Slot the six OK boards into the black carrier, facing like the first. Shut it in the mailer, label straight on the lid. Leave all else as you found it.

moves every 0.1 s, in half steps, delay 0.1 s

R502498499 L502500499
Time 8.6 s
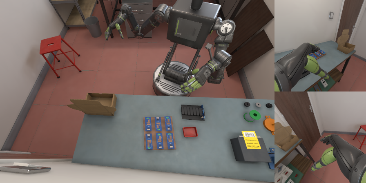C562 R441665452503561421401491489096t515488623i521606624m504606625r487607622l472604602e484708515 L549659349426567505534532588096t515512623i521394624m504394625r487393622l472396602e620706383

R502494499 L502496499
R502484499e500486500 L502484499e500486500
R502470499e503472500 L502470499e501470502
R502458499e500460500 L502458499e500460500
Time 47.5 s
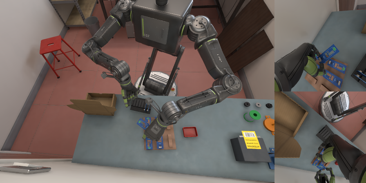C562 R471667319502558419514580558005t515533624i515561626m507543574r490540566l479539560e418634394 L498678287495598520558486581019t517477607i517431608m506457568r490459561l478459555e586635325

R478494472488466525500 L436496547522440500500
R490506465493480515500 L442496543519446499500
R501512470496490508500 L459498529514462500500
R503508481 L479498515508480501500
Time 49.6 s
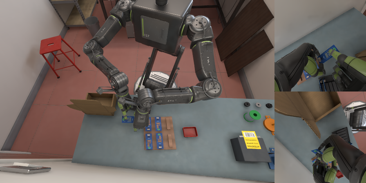C562 R469670302520552417480585549004t515533624i515561626m507543574r490540566l479539560e423631389 L481677299481593532508469595018t516477606i517431608m506457568r490459561l478459555e568637323

Rt500504500i501494500
Rt500504500i501494499
Rt500504500
Rt500504500i500497500
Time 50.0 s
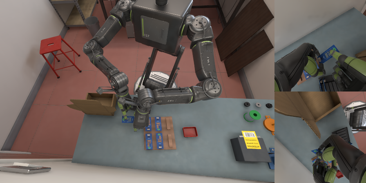C562 R469670302520552417480585549000t515538624i517553625m506543574r490540566l479539560e423631389 L481677299481593532508469595018t516477606i517431608m506457568r490459561l478459555e568637323

Rt500501499
Rt500505498i501494498m500500499r500500499l500500499
Rt501509496i502489495m500500497r500500497l500500497
Rt501510496l501500497
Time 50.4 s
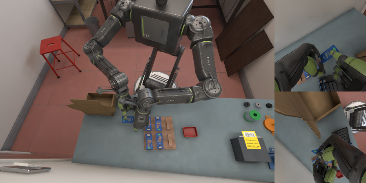C562 R469670302520552417480585549000t515539624i517552626m506543574r490540566l479539559e423631389 L481677299481593532508469595018t516477606i517431608m506457568r490459561l478459555e568637323

Rt501511497i502490496m500500497r500500497
Rt501510497m500500497r500500497l501501498 Lt500499500i500503499
Rt501509497m500500497l501500498 Lt501500500i500501500
Rt501508497m500500497r500500497l500500498 Lt500502500i500498500
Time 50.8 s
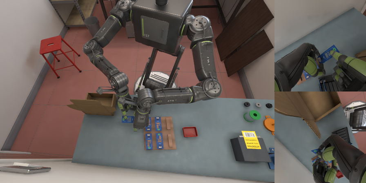C562 R469670302520552417480585549000t515540624i518552625m507543569r490540562l479540556e423631389 L481677299481593532508469595018t516477606i517431608m506457568r490459561l478459555e568637323

Ri501490496m500500497l500500498 Lt499505500i500495500
Rm500500497r500500497l500500498 Lt498508501i499491499m500500502r500500501l500500501
Rm500500497l500501498 Lt500504500m500500504r500500502l500501502
Rr500501498l500501498 Lm500500504l501501503
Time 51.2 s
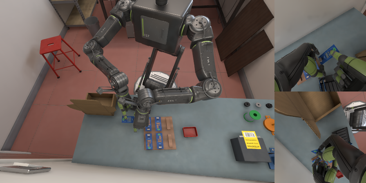C562 R469670302520552417480585549000t515540624i517551625m507543566r490540559l479540553e423631389 L481677299481593532508469595028t515484607i517424608m506457570r490459562l478460556e568637323

Rm500501498 Li500499500m500500503r500500502l501501503
Lm500500502r500500502
Rm500501499r499501499l500501499 Li500501500r500500502
Lr500500502l500500501
hold
Rr500502499 L500492500
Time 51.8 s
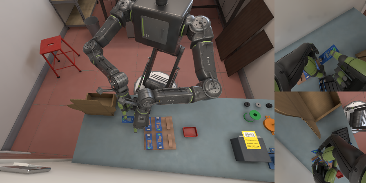C562 R469670302520552417480585549000t515540624i517551625m507545563r490542556l478542551e423631389 L481677299481593532508469595029t516483607i516423608m506457574r490460566l479461559e568637323

L505482497
R500498503502502499500 L510476490500504500500
R502498506502504496500 L515472482497512500500
R509498513506516491500 L523480474491526501500
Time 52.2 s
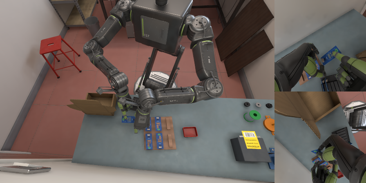C562 R469670302519553417482585550000t515540624i517551625m507545563r490543556l478542551e423631389 L483674297482593532510469595028t516483607i516423608m506457574r490460566l479461560e568635323

R519500523513532481500 L533498467484542501500
R528500529518542473500 L539512465481552501500e548498506
R527500532520548469500 L541516461480558499500
R527500535520550466500 L541516461478560500500
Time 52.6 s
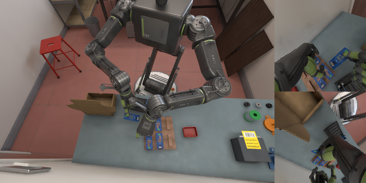C562 R473671307507559420509580560000t515540624i517551625m507545563r490543556l478542551e425633388 L490674289491596526541480589028t516483607i516423608m506457574r490460566l479461560e576634323

R527502535520550466500 L541516464478560500500
R527500535521552468500 L541516464478560500500
R527500532521552468500 L542516463478560500500
R526500533520550466500 L542516463478560500500
